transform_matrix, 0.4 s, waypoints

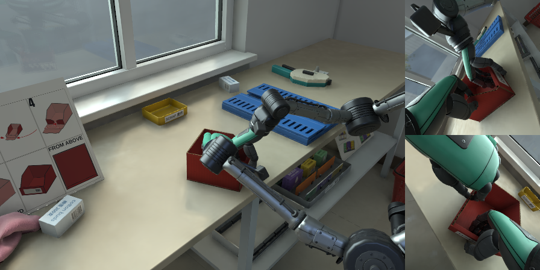R 567 22 821, -21 9 -97, 98 1 -21, 28, tips 15 26 124, 21 69 125, 4 68 124, -12 71 122, -28 70 109. L 632 85 873, 38 -28 -88, -4 95 -31, 0, tips 16 -42 122, 17 -53 123, 7 -45 63, -10 -43 56, -22 -41 51. Base. Camera 385 792 1410, 32 -80 -51, -93 -37 0
right matrix: 0.007 0.977 -0.212 0.567 0.996 0.012 0.087 0.022 0.087 -0.212 -0.973 0.821; gripper: 0.028; thumb: 0.015 0.026 0.124; index: 0.021 0.069 0.125; middle: 0.004 0.068 0.124; ring: -0.012 0.071 0.122; little: -0.028 0.070 0.109
left matrix: -0.925 -0.040 0.378 0.632 -0.154 0.948 -0.277 0.085 -0.347 -0.315 -0.884 0.873; gripper: 0.000; thumb: 0.016 -0.042 0.122; index: 0.017 -0.053 0.123; middle: 0.007 -0.045 0.063; ring: -0.010 -0.043 0.056; little: -0.022 -0.041 0.051
base: 0.000 0.000 0.000

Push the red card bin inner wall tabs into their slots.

right matrix: 0.009 0.976 -0.219 0.568 0.996 0.011 0.088 0.022 0.088 -0.219 -0.972 0.819; gripper: 0.038; thumb: 0.015 0.025 0.124; index: 0.022 0.079 0.127; middle: 0.003 0.077 0.127; ring: -0.013 0.073 0.122; little: -0.028 0.071 0.109
left matrix: -0.929 -0.039 0.367 0.631 -0.150 0.949 -0.277 0.084 -0.338 -0.312 -0.888 0.867; thumb: 0.024 -0.057 0.116; index: 0.021 -0.033 0.113
